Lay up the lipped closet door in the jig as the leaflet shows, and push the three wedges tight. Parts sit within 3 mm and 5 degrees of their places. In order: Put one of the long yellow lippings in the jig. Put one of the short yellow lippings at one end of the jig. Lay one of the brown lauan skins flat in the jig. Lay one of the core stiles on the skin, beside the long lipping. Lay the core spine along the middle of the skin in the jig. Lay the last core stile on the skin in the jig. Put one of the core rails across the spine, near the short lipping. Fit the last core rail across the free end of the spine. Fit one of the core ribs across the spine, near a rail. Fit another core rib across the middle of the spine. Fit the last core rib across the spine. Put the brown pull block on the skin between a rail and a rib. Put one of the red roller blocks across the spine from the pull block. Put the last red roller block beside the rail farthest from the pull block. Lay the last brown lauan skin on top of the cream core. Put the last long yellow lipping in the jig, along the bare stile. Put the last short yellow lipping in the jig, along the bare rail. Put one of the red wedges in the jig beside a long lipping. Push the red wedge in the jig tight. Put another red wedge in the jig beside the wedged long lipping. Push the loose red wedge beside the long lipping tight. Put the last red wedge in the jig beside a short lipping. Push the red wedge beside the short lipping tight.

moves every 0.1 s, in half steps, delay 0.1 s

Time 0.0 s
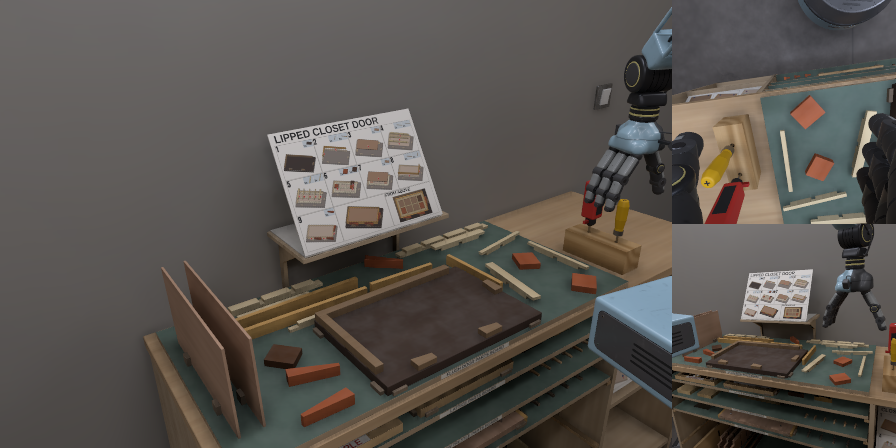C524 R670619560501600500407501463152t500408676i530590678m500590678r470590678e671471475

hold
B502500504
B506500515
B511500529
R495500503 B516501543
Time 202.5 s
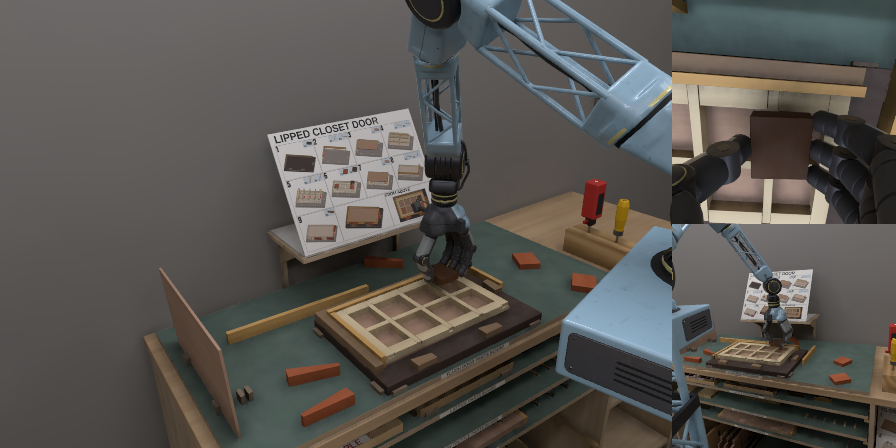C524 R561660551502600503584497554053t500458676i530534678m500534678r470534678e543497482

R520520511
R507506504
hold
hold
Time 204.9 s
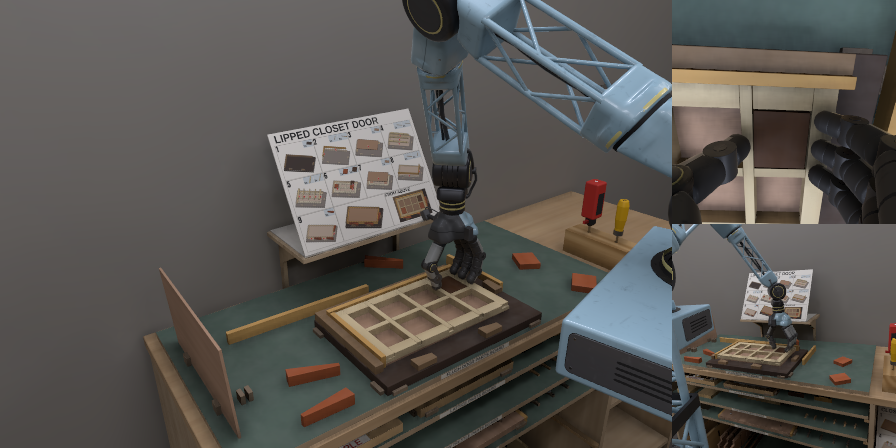C524 R565666552504600501585496553060t500455676i530537678m500537678r470538678e544502488

hold
hold
R515484511500504500500t500499500i500503500m500503500r500503500
R530470523500508500500t500498500i500504500m500504500r500504500
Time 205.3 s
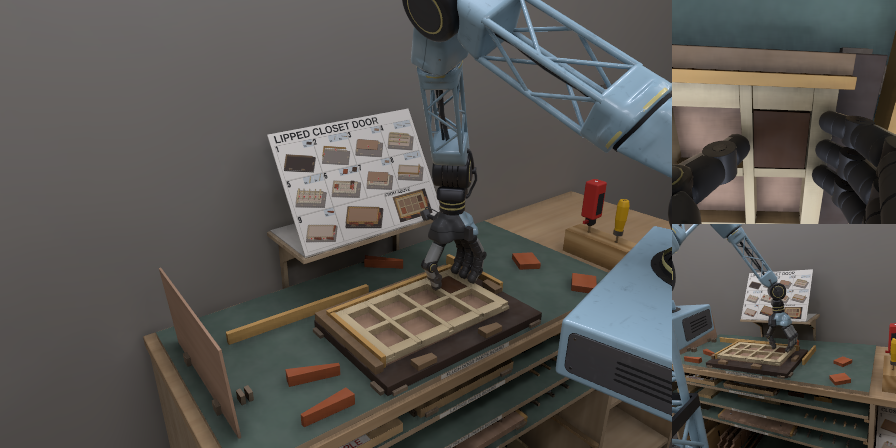C524 R565666552504600501585496553065t500454676i530542678m500542678r470542678e544502488

R546470534500510500500
R555480539500512500500i500502500m500502500
R561488545500516500500
R567492547500516500500e521514532
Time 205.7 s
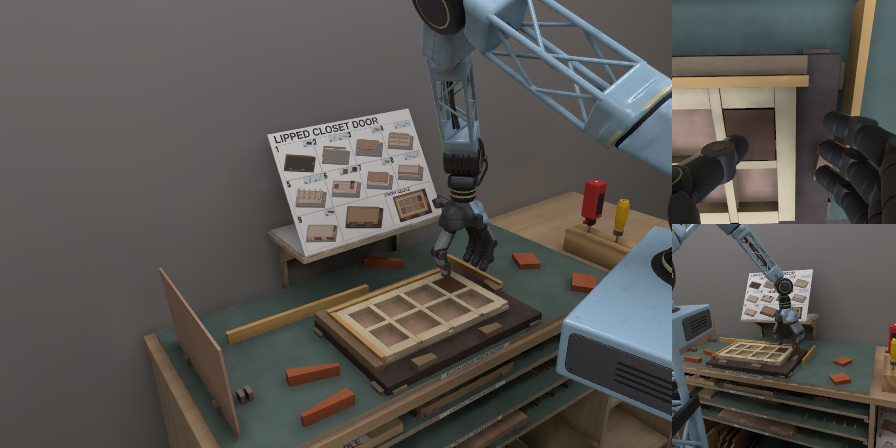C524 R574660558504600501589496546069t500453676i530545678m500545678r470545678e548500491

R570496550500516500500
R567504547500516500500
R565508546500516500500
R562512543500516500500
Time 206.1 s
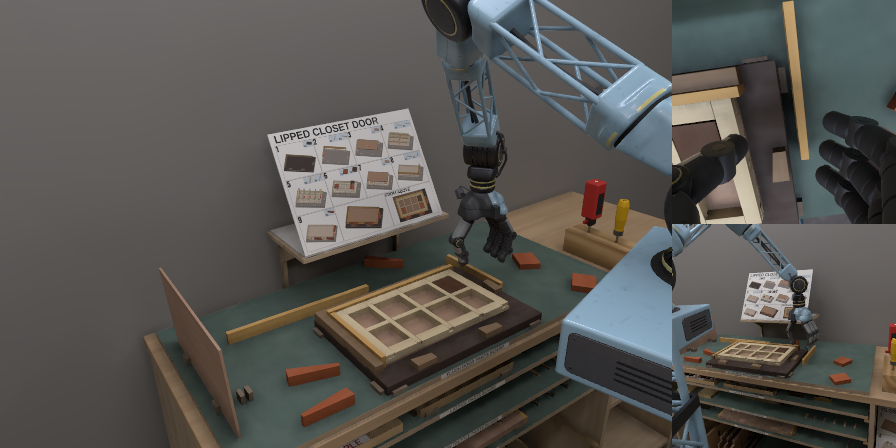C524 R588660569504600500594497535070t500453676i530545678m500545678r470545678e554504499

R558514542502514501500
R558516542502514501500
R563514546503516499500
R568514550501518498500e529538539
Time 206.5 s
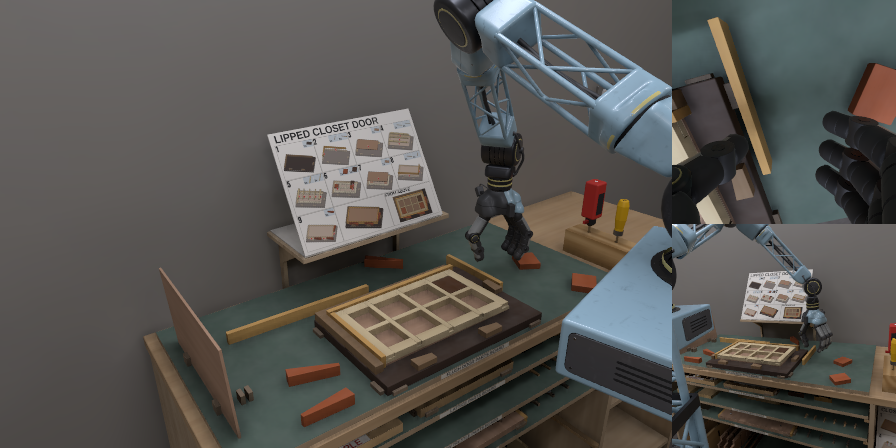C524 R601663578503600500597497524070t500453676i530545678m500545678r470545678e561510508

R566514549500518500500e531540540
R565514546502516501500e534536537
R563510546502514501500e534532532
R560508543502514501500
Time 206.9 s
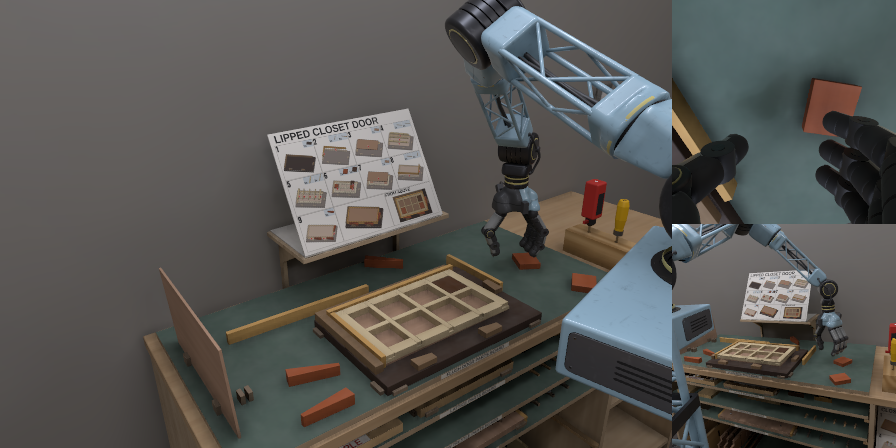C524 R615666588504600499599496511070t500453676i530545678m500545678r470545678e568518516

R551512538502512501500
R541518528500510500500
R523512514
R507504504503502499500
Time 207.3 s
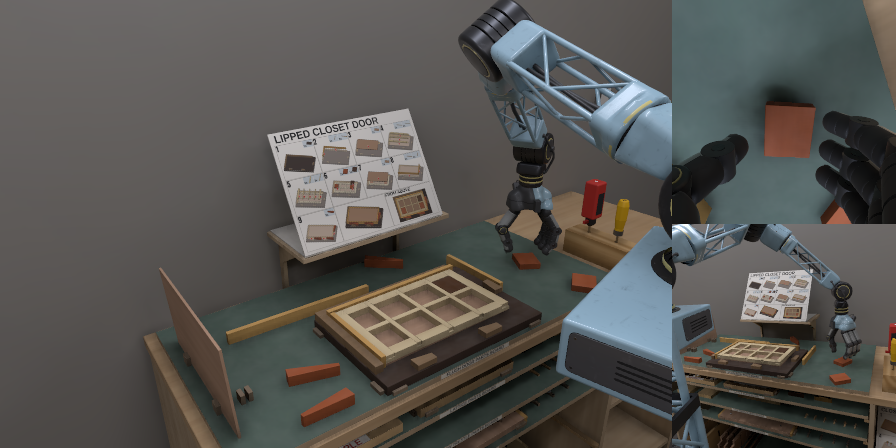C524 R627669596504600499600497502070t500453676i530545678m500545678r470545678e575525523

hold
hold
hold
R499520496
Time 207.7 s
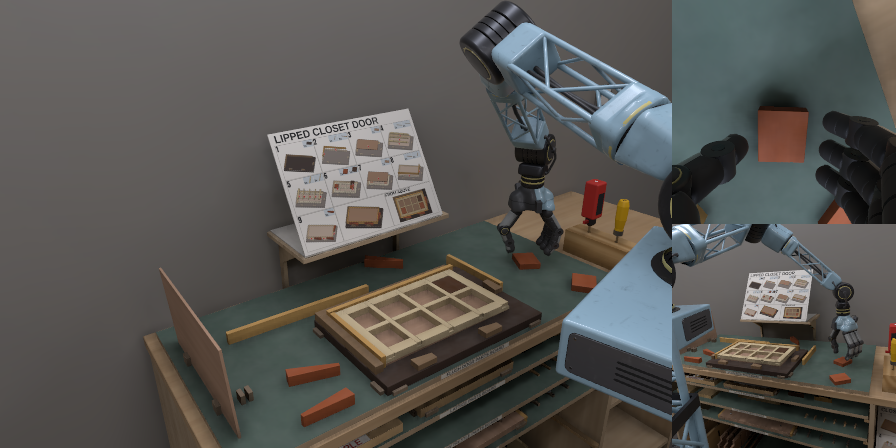C524 R627669597504600500600496501070t500453676i530545678m500545678r470545678e575526523

R501538492499500502500
R502544494
R501534498
R499520497
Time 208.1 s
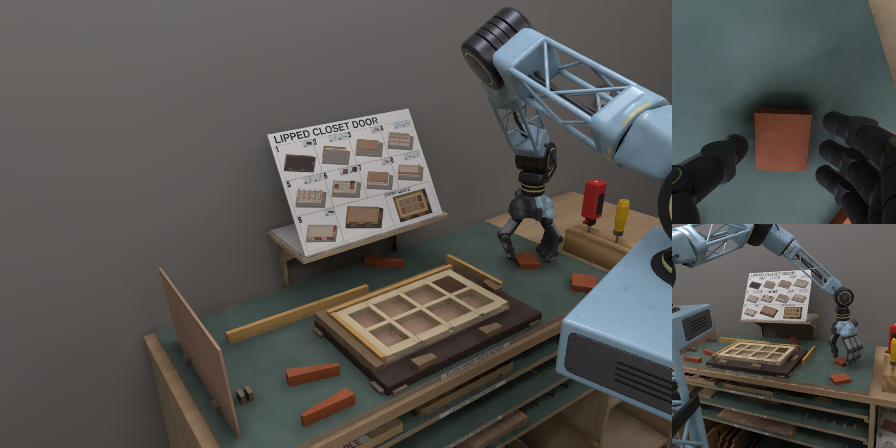C524 R628676596503600499600497501070t500453676i530545678m500545678r470545678e577529525

hold
hold
R500500500t500502500i500498500m500498500r500498500
Rt500505500i500495500m500495500r500495500
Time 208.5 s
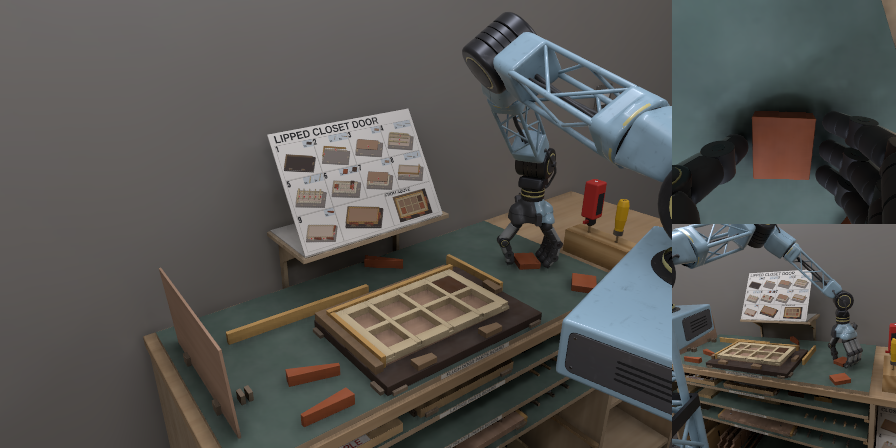C524 R628678596503600499600497501070t500452676i530545678m500545678r470545678e577531525

hold
Rt500505500i500495500m500495500r500495500
Rt500505500i500495500m500495500r500495500
Rt500505500i500495500m500495500r500495500
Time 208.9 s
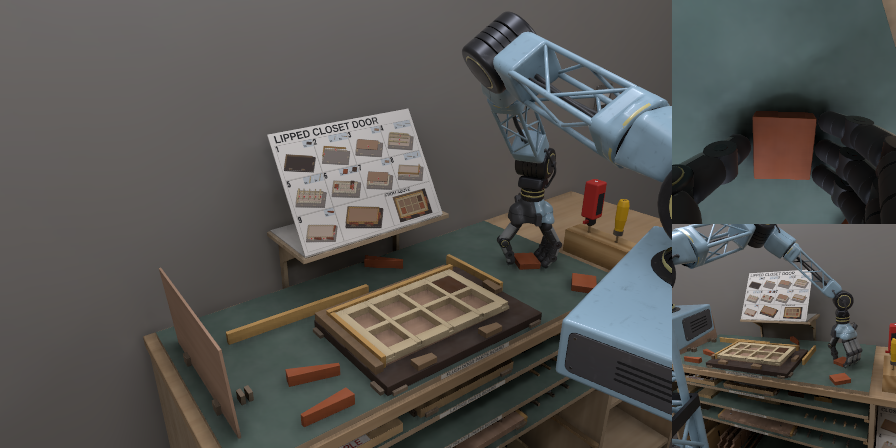C524 R627678596503600500600497501063t500455676i530541678m500541678r470541678e577530525

Rt500505500i500495500m500495500r500495500
Rt500505500i500495500m500495500r500495500
Rt500501500i500499500m500499500r500500501
Rt500506499i500498500m500498500r500498500
Rt500512498i500496499m500496499r500496499
Rt500516496i500493498m500493498r500493498
Rr500493498
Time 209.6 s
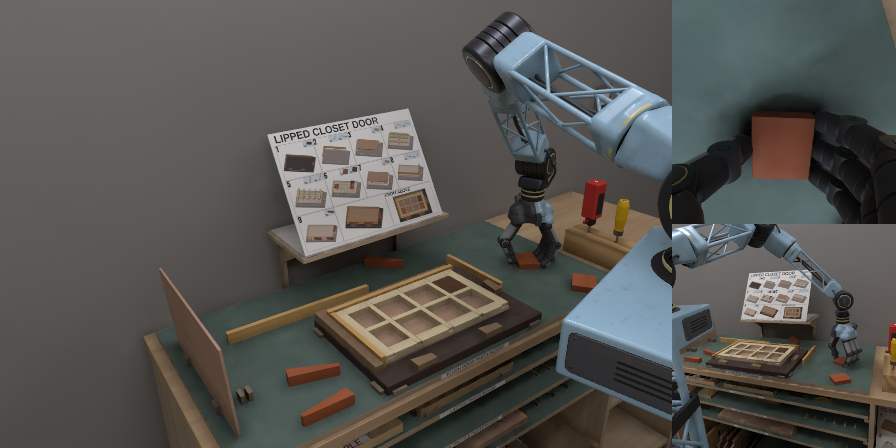C524 R627678596503600500600497501055t500458676i530536678m500536678r470536678e577530525

Rt500516496i500492498m500492498r500492498
Rt500515497
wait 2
R494476492500498500500
R485454480500496500500
R471452465500492500500e470452469
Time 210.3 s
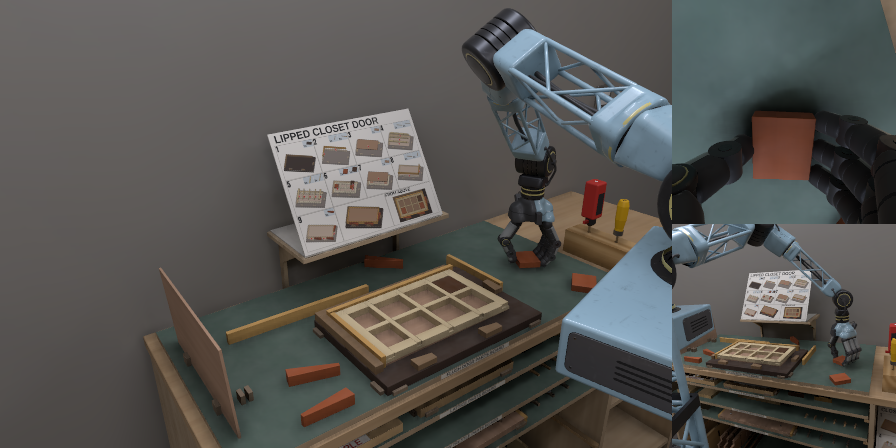C524 R627675595503600500600497502053t500460675i530536678m500536678r470536678e577529525

R459468451500486500500
R450478440498484499500
R447478432498484499500
R449478437498484499500
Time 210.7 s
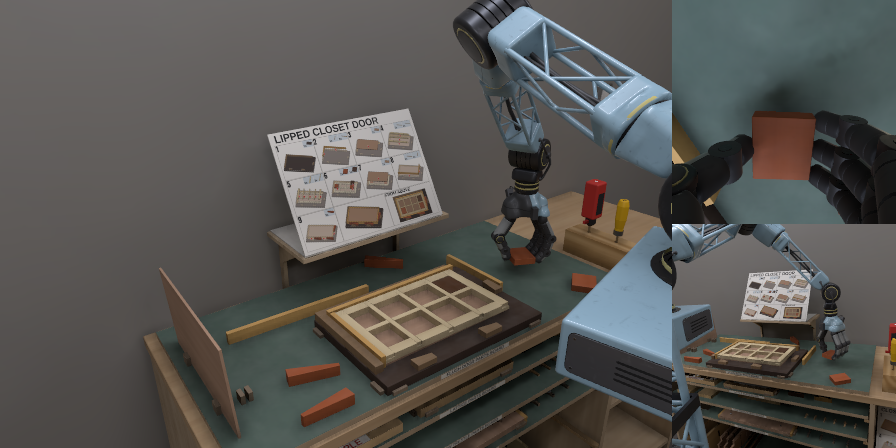C524 R618668583503600500599497512053t500460675i530536678m500536678r470536678e571518517

R453478445498486499500
R455478445498486499500
R454478441498484499500e472458457
R451478438498484499500e472460457
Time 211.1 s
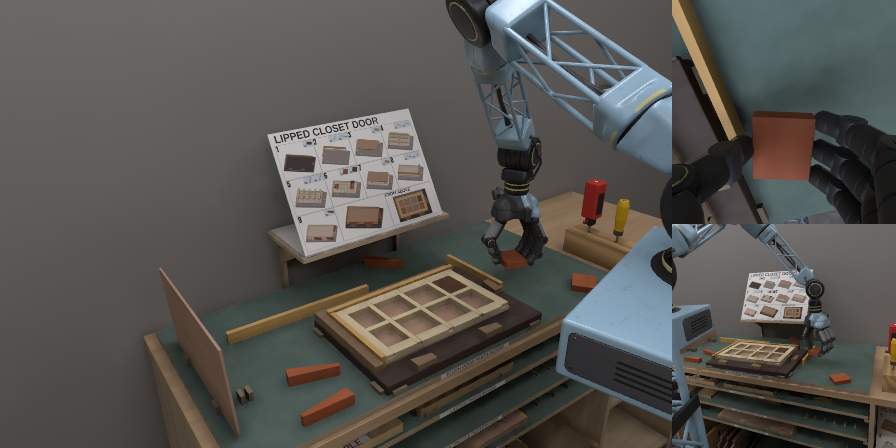C524 R609664573503600500598497522053t500460675i530536678m500536678r470536678e565507509

R450482440500486500500e476462456
R454486443499486502500e480466460
R455488445497486501500e481470462
R453488445498488499500
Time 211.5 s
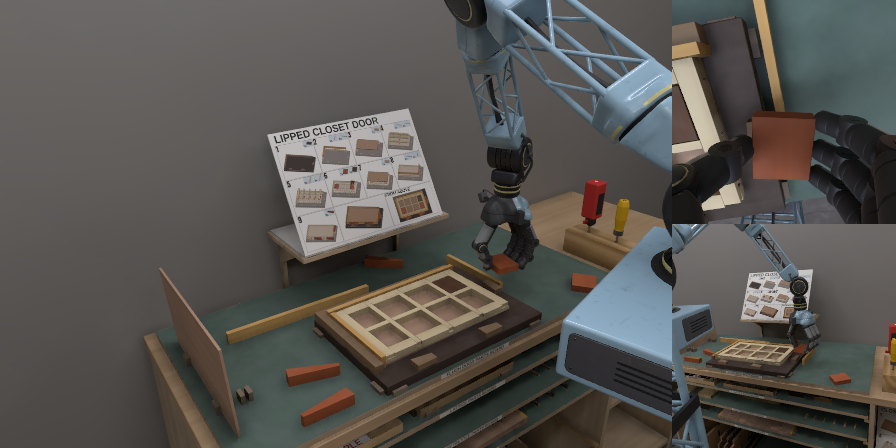C524 R597660558503600501594497534053t500460675i530536678m500536678r470536678e560498499

R452492442498486499500
R447496436498484499500
R444502433498484499500
R447508438498486499500
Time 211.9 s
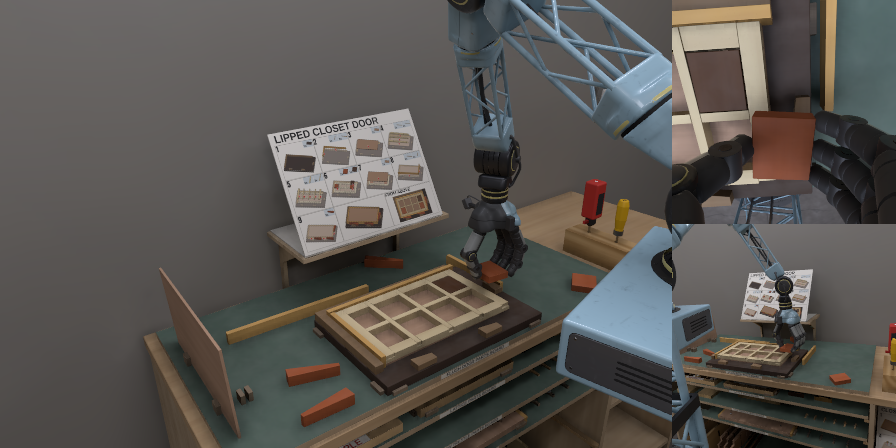C524 R588658547503600500590497543053t500460675i530536678m500536678r470536678e557492491

R455514445497488501500
R466524457497490501500
R475530469500492500500
R485522482500496500500
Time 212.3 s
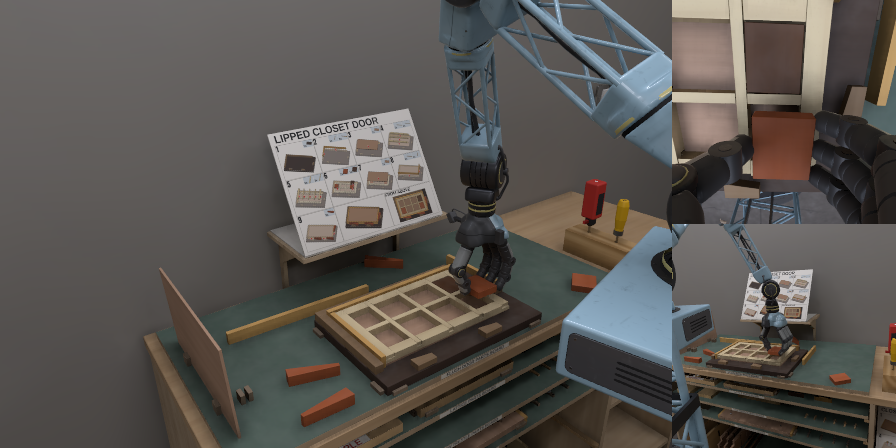C524 R578661535503600500586498551053t500460675i530536678m500536678r470536678e554490486

hold
hold
hold
hold
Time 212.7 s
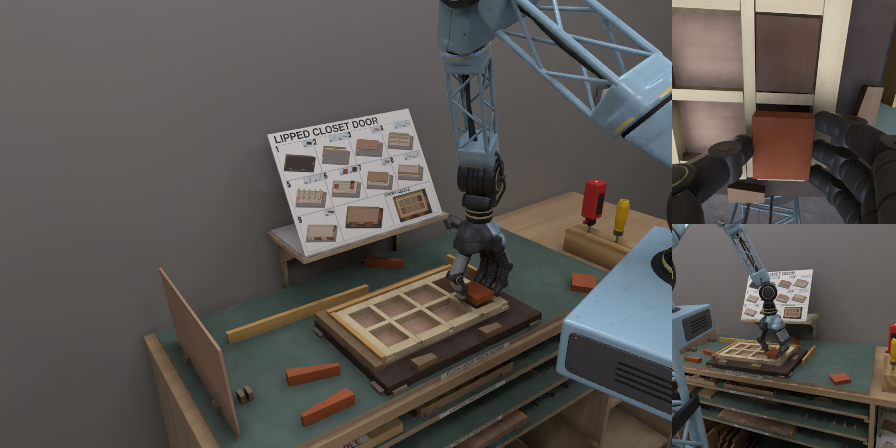C524 R576664533503600500585497553053t500460675i530536678m500536678r470536678e553491487

R499506502502498501500
R499512502
R499510502502500501500
hold
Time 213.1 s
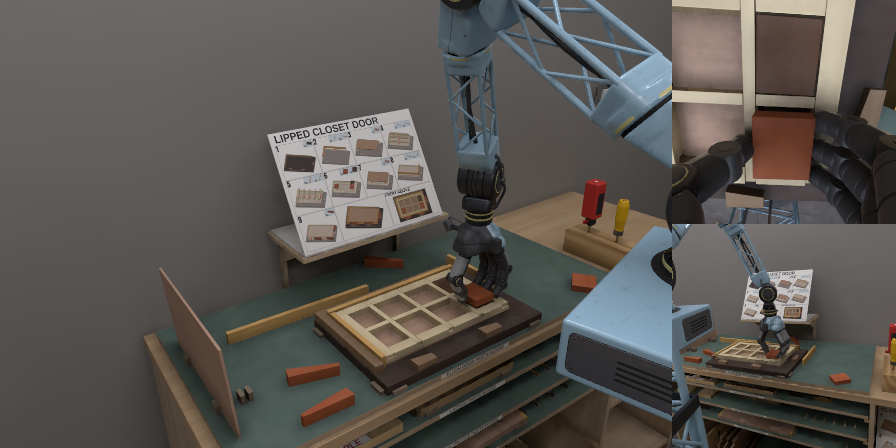C524 R576666534503600500584497553053t500460675i530536678m500536678r470536678e554491488

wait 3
R500500500t500507499i500496499m500496499r500496499
Rt500499500i500499500m500499500r500499500
Ri500501500m500501500r500501500
Ri500501500m500501500
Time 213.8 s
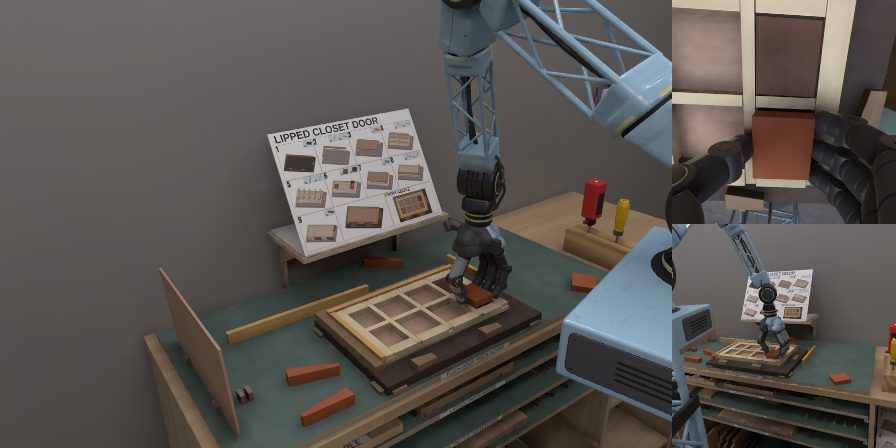C524 R576666534503600501585497553054t500459676i530536678m500536678r470536678e555491489

Rt500500499i500502500m500502500r500502500
Rt500499500
Rt500497500i500504500m500504500r500504500
Rt500497500i500503500m500503500
Rt500498500i500504500m500504500r500504500
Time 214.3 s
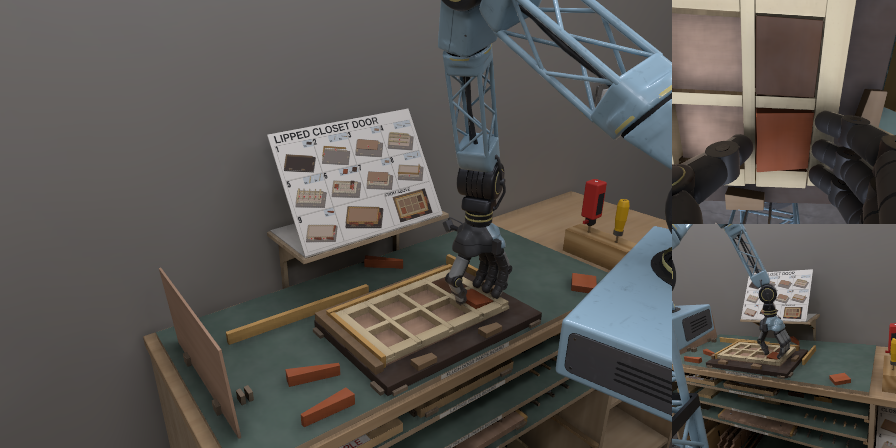C524 R576666534503600501585497553058t500457675i530538678m500538678r470538678e555491489

hold
hold
hold
R517486506500506500500t500498500i500503500m500502500r500502500
R534472513500512500500t500497500i500504500m500504500r500504500
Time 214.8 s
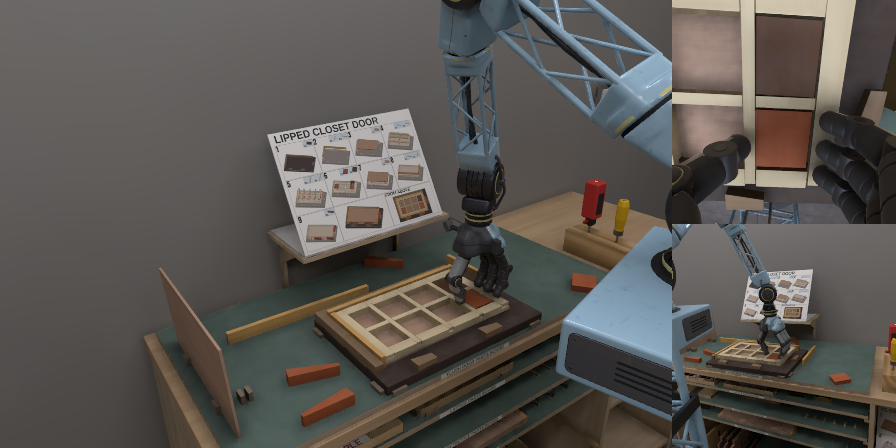C524 R576666534503600501585497553064t500455675i530542678m500542678r470542678e555491489

R551470519500516500500
R561478524500520500500r500502500e519494513
R572486530500526500500e524500523
R580490532500528500500e529506528
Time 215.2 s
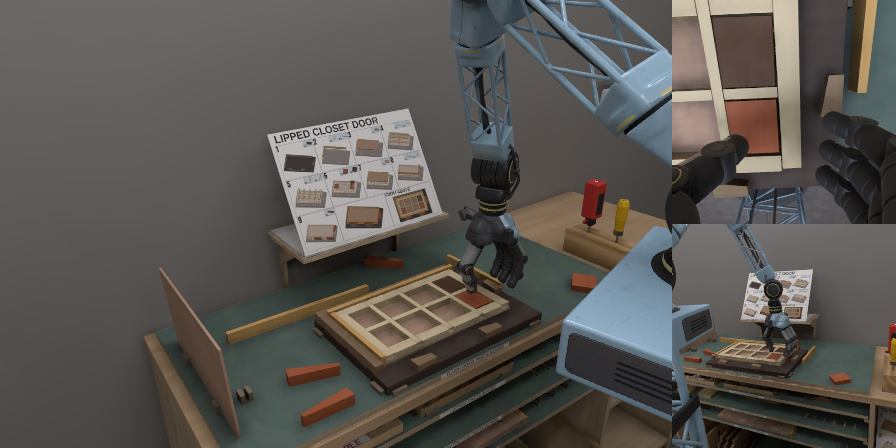C524 R584661536503600501589497545069t500453675i530545678m500545678r470545678e558489489

R579496530500528500500e530510531
R572500526500524500500e525512531
R568506524500524500500
R571510527503526499500
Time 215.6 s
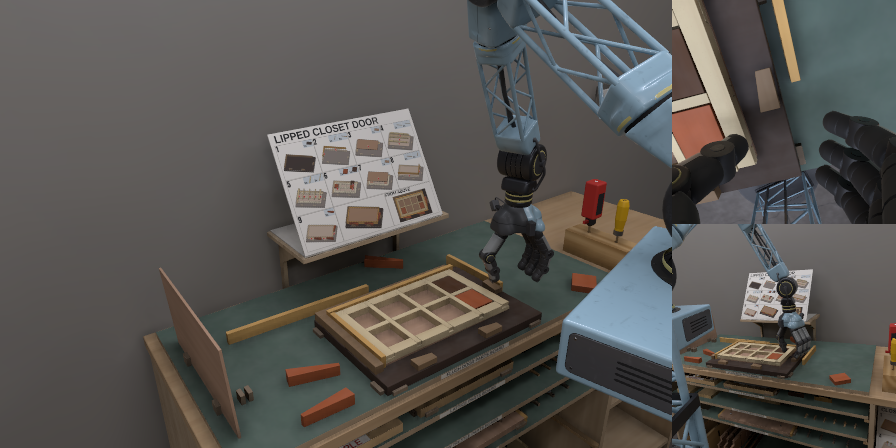C524 R600659543503600500597497526070t500453675i530545678m500546678r470545678e565491496

R575512529503526499500
R575512529500526500500
R570514525500524500500
R565512526501522498500
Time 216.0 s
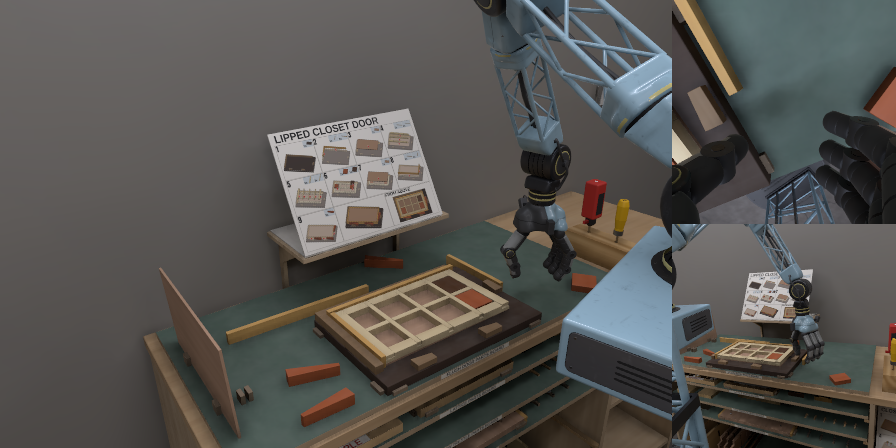C524 R617662549503600500600497505070t500453675i530545678m500546678r470545678e571495504

R570512525501524498500e523530533
R573512526500526500500e529532535
R575514527502526501500e534532537
R577512529502526501500
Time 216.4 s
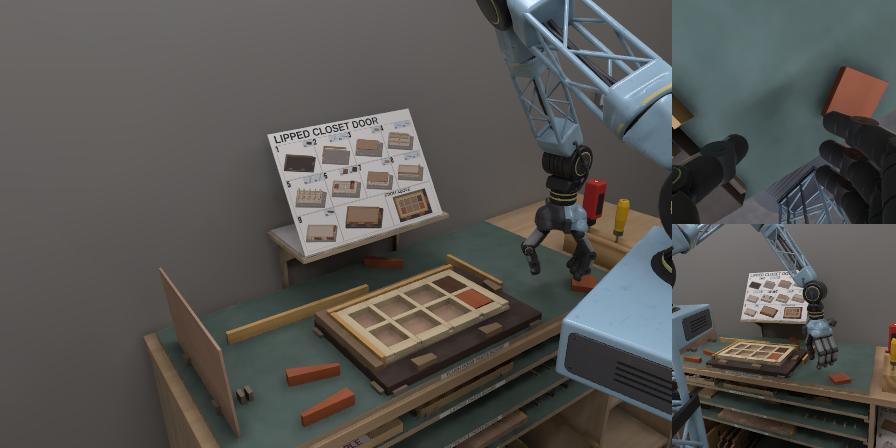C524 R632665554503600499599497486070t500453675i530545678m500546678r470545678e577502512

R572508526500524500500
R565508526501522498500
R554512520501520498500
R541516516502516501500
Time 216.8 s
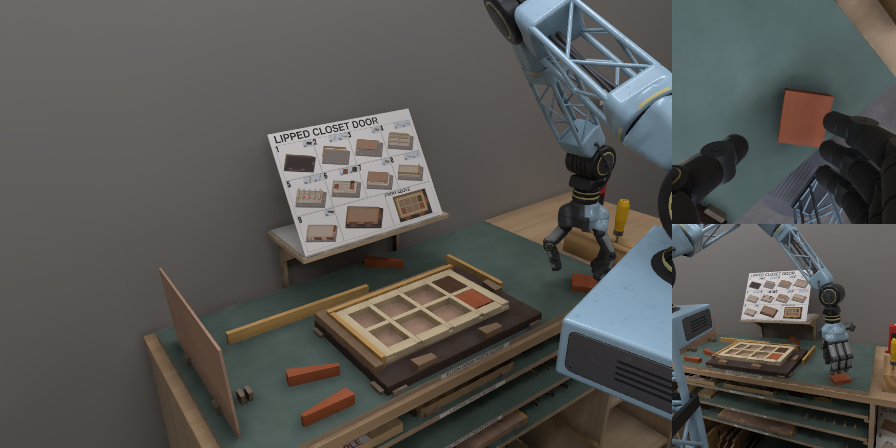C524 R648667560503600499595497469070t500453675i530545678m500546678r470545678e585508519

R524512510502508501500
hold
hold
hold
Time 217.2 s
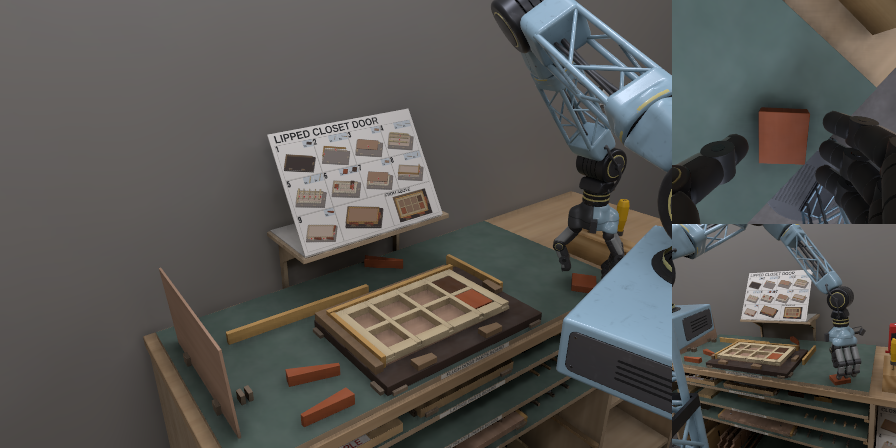C524 R654669562503600499592497462070t500453675i530545678m500546678r470545678e589512522

hold
R501516496
R501534492498500499500
R500540494
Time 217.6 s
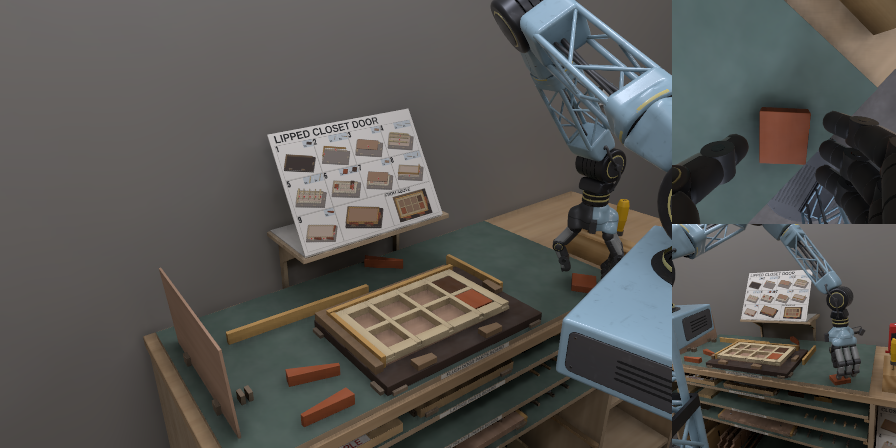C524 R653670562503600500592497462070t500453675i530545678m500546678r470545678e589512522

R499534497
R499518497
R501506498
Re492504499
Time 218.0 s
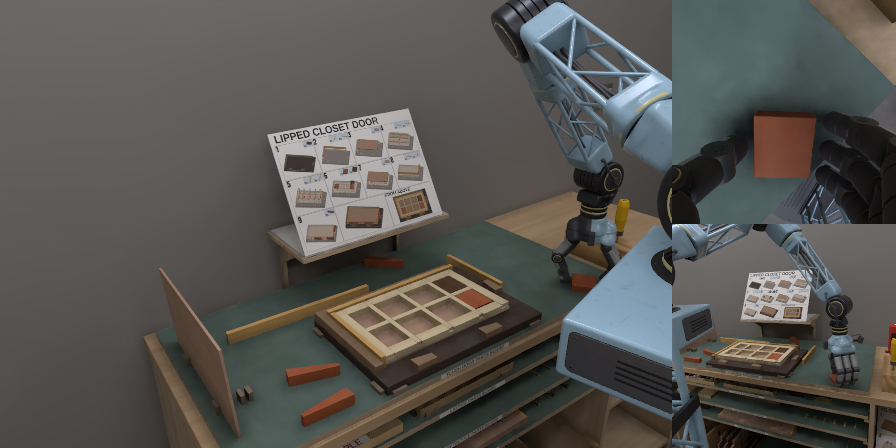C524 R653677561503600499592496462070t500453675i530545678m500546678r470545678e590517525

Rt500502500i500498500m500498500r500498500
Rt500505500i500495500m500495500r500495500
hold
Rt500505500i500495500m500495500r500495500
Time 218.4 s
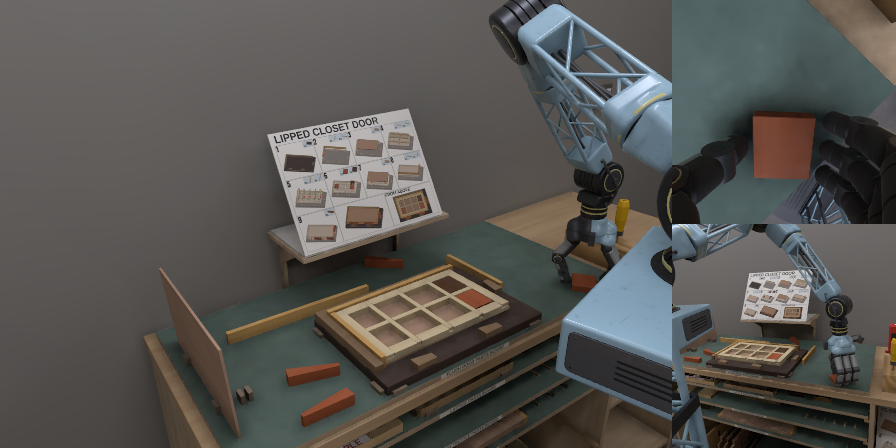C524 R653677561503600499592496462067t500454675i530544678m500544678r470544678e589518525

Rt500505500i500495500m500495500r500495500
Ri500495500m500495500r500495500
Rt500505500i500495500m500495500r500495500
Rt500499500i500495500m500495500r500500501
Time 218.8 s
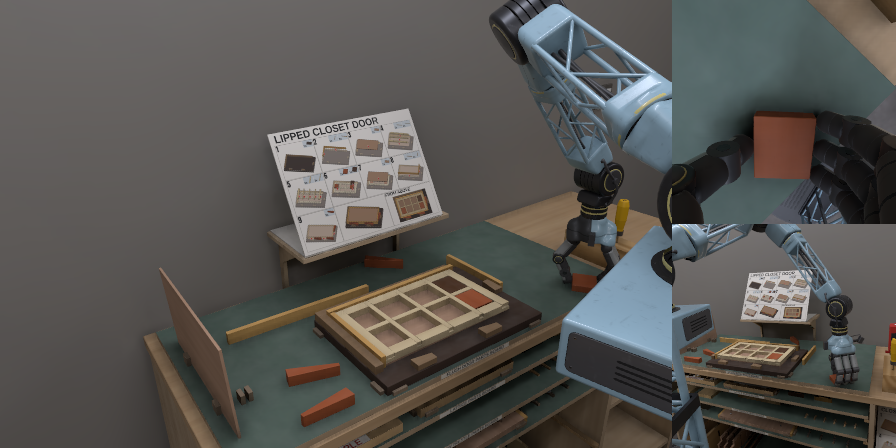C524 R653677561503600499592496462058t500458675i530539678m500539678r470539678e589518525

Rt500503500i500499500m500499500r500499500
Rt500508498i500497499m500497499r500496499
Rt500515497i500495499m500495499r500493498
Rt500516497i500494499m500494499
Ri500493499m500493499r500492499
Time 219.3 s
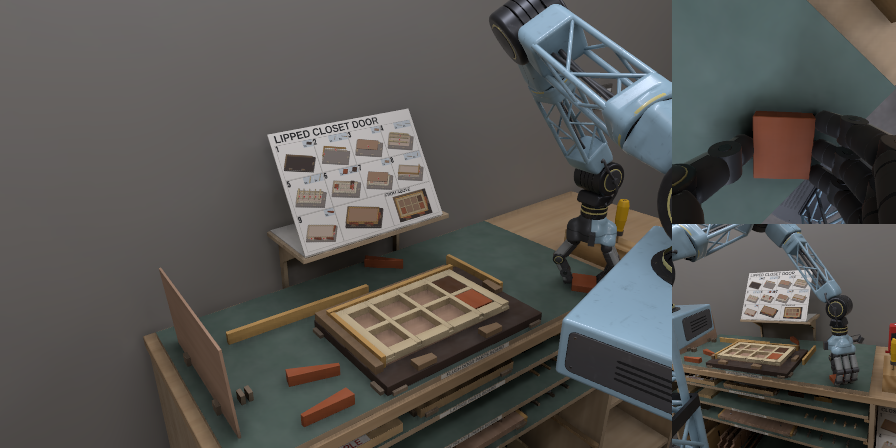C524 R653677561503600499592496462053t500460675i530537678m500537678r470537678e589518525

Ri500492499m500492499
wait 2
R487476494500498500500
R473454487500496500500
R449450477500490500500
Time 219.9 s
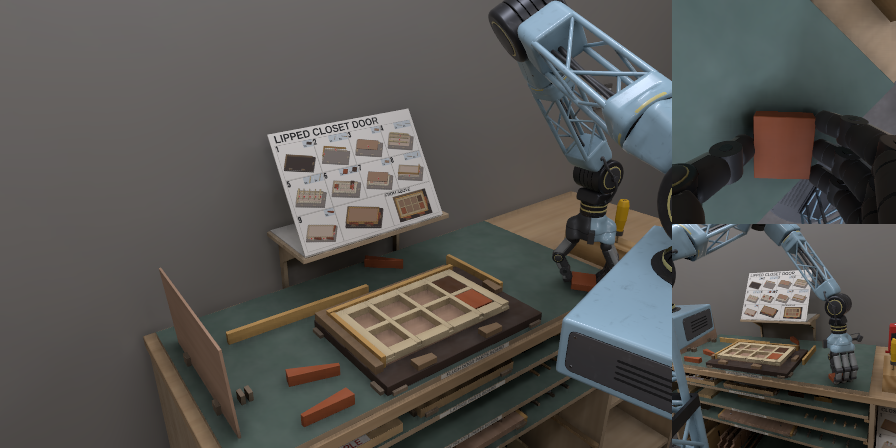C524 R653676561503600499593496462053t500461675i530537678m500537678r470537678e588516524

R430462464500486500500
R421474464500484500500
R420480461498482499500
R415482457498482499500e446468453
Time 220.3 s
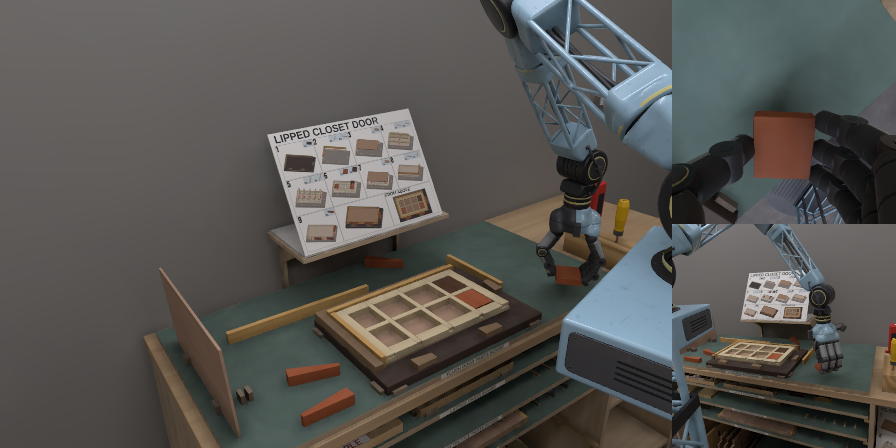C524 R637667553503600500596497473053t500461675i530537678m500537678r470537678e581505515

R409478457498482499500
R414476459498482499500
R424478462500484500500
R424480462499484502500
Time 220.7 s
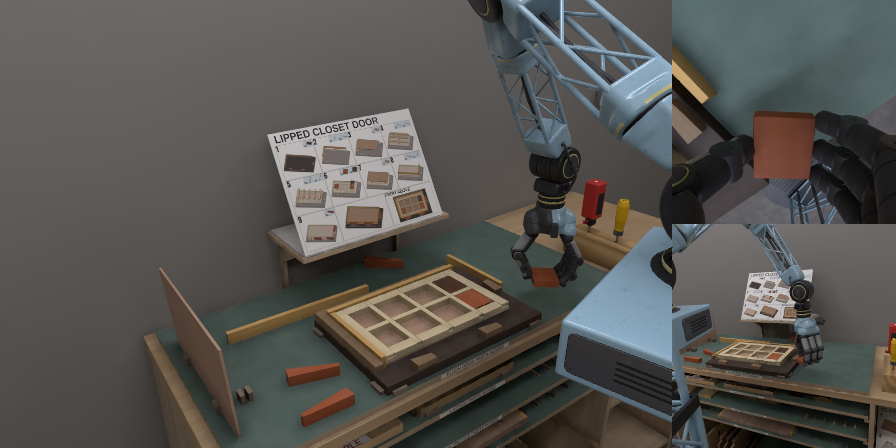C524 R619662545504600500599496486053t500461675i530537678m500537678r470537678e570497504

R414478459497482501500
R411480458498482499500e450476441
R413486457500482500500e452480442
R418490461500484500500e459482446
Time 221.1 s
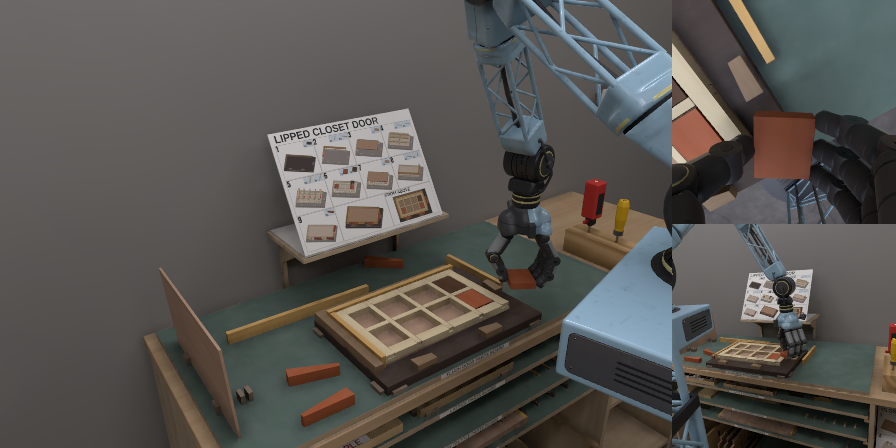C524 R603658537504600500600496497053t500461675i530537678m500537678r470537678e561490493

R422492462498484499500e464484450
R416494460498482499500e462488450
R411498456499482502500e459490445
R417498458499484502500e462492448
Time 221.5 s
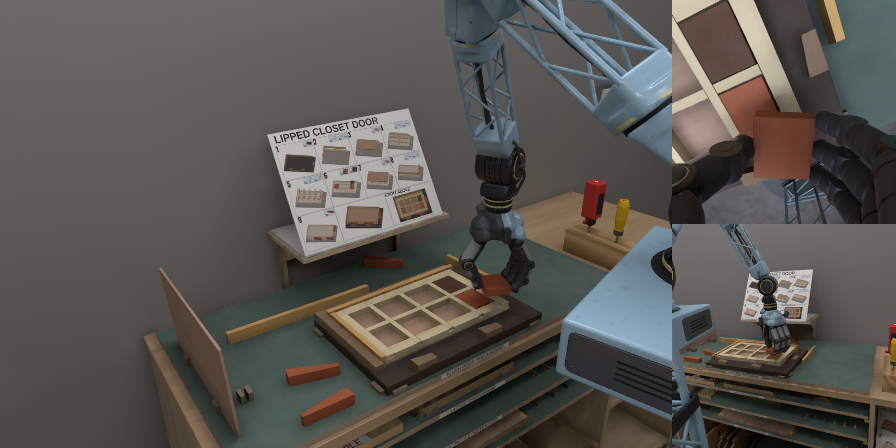C524 R583656528504600500599496512053t500461675i530537678m500537678r470537678e553486481

R425498461498484499500e467494453
R420500461498484499500e466496451
R411502458499482502500e462498443
R413500457499482502500e464500444
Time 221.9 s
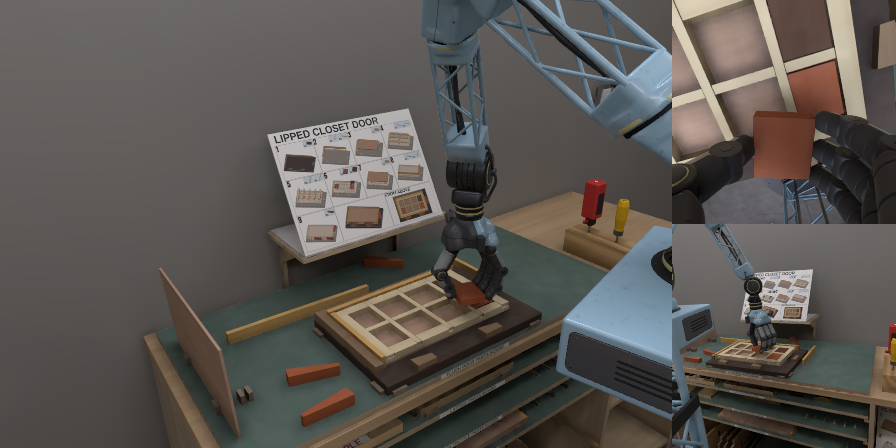C524 R568656521504600500597496522053t500461675i530537678m500537678r470537678e545485470

R421500459500484500500e469500448
R421502459500484500500e469504448
R415504457499482502500
R411506456499482502500
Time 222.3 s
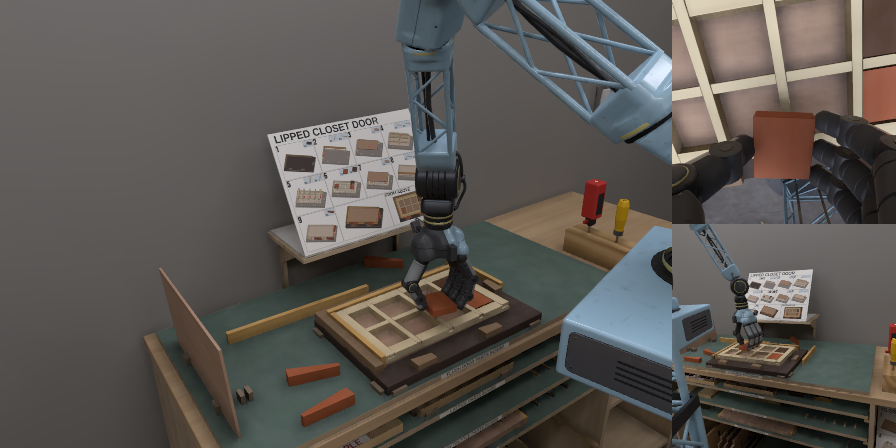C524 R548657511504600501593496536053t500461675i530537678m500537678r470537678e537485458

R413508459500482500500
R418510461498484499500
R426514463499486502500
R442522472499488502500
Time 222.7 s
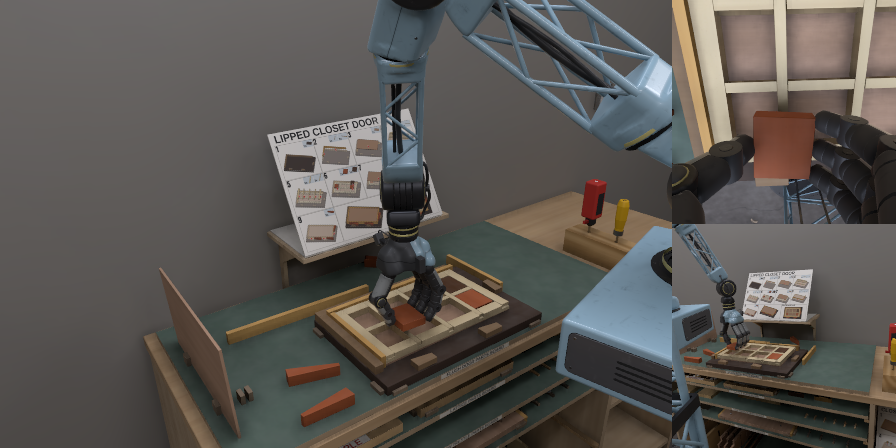C524 R532658503504600501588496546053t500461675i530537678m500537678r470537678e530488446

R458528480500490500500
R477520488
hold
R502498501499500502500
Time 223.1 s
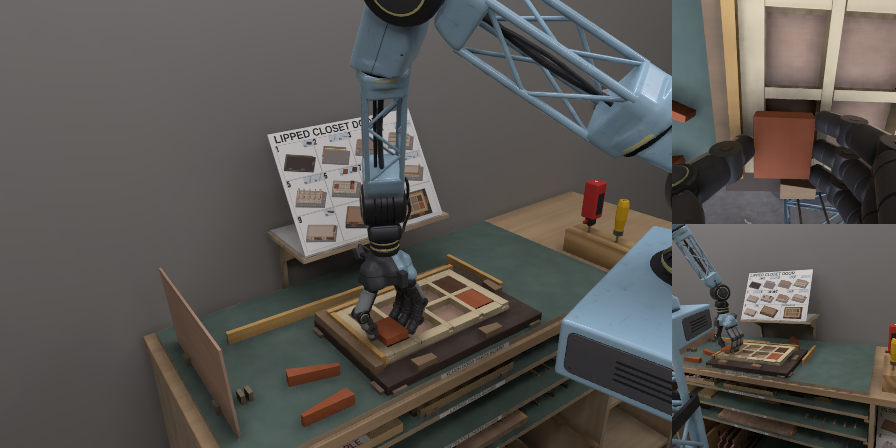C524 R522663499504600501585496552053t500461675i530537678m500537678r470537678e525493442

hold
hold
hold
R503500509498500499500
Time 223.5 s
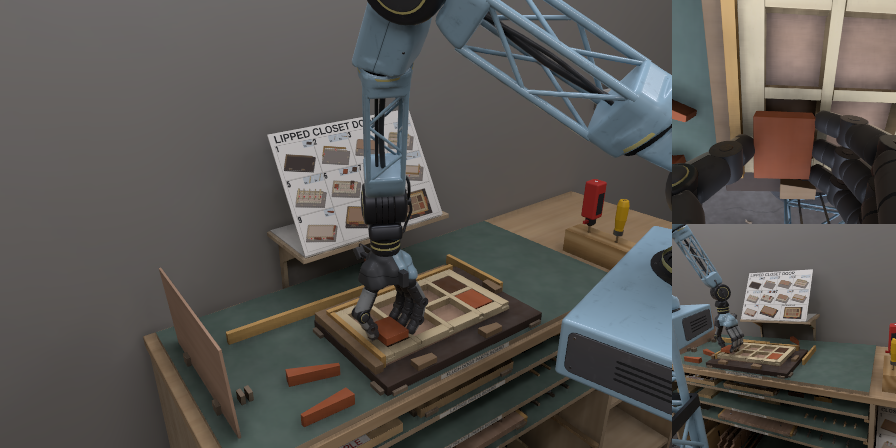C524 R522663499504600501585496552053t500461675i530537678m500537678r470537678e525492443

R504504520496498499500
R503510518
R500514506
R500510500
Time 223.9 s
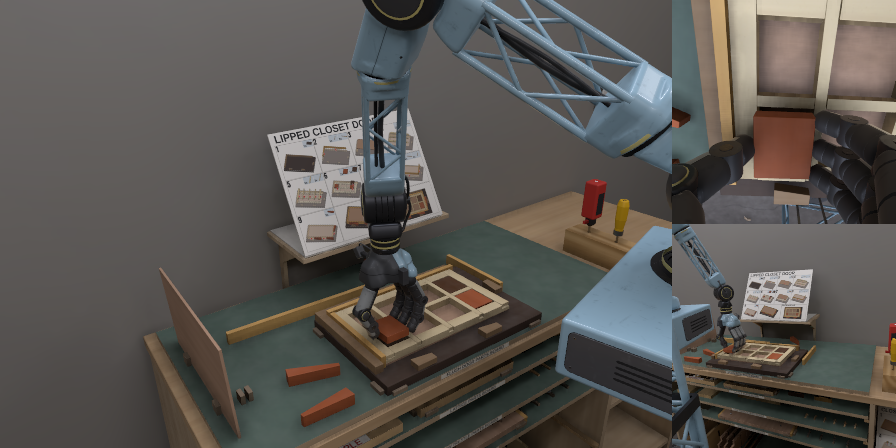C524 R522665502504600499585497553053t500461675i530537678m500537678r470537678e525494446

hold
hold
hold
hold
Rt500507499i500496499m500496499r500496499
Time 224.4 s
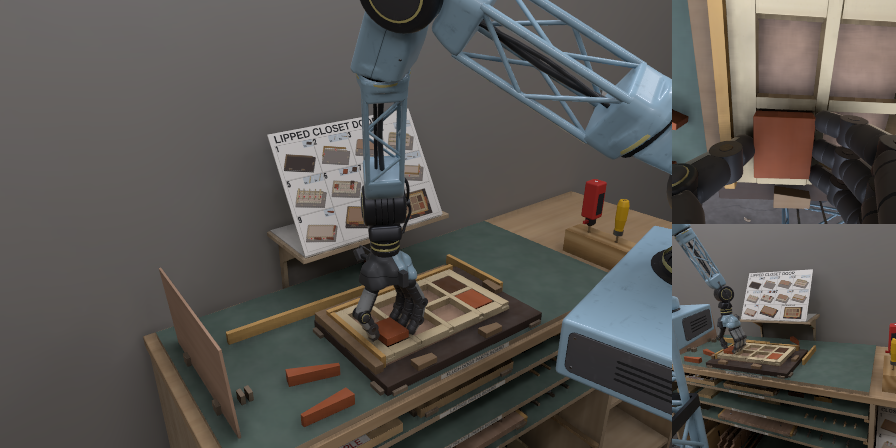C524 R522666501504600499585497553053t500461675i530537678m500537678r470537678e525495446

Rt500501500i500499500m500499500r500499500
Rt500499500i500501500m500501500r500501500
Ri500501500m500501500r500501500
Rt500499500i500501500m500501500r500501500
Ri500502500m500502500r500502500
